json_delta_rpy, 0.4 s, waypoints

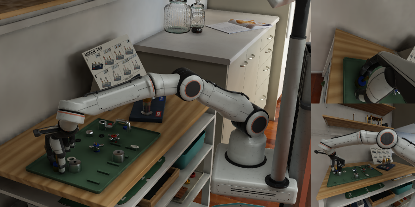R 726 351 27, 0 0 -100, 66 -75 0, 48, tips 21 31 177, 34 101 178, 9 101 178, -14 57 94, -30 55 85. Base. Camera 106 1601 857, 19 -90 -40, -98 -21 1

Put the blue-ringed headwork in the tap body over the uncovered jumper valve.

{"arm": {"position": {"x": 0.0, "y": 0.0, "z": 0.2}, "grip": 0.27, "thumb": {"thumb_x": 0.4, "thumb_y": 7.5, "thumb_z": 0.0}, "index": {"index_x": 0.0, "index_y": -5.0, "index_z": 0.0}, "middle": {"middle_x": 0.0, "middle_y": -6.6, "middle_z": 0.0}, "ring": {"ring_x": 0.0, "ring_y": 0.1, "ring_z": -0.1}, "little": {"little_x": 0.4, "little_y": -0.1, "little_z": 0.0}}, "base": {"forward": 0.0, "left": 0.1, "turn_left": 0.0}}
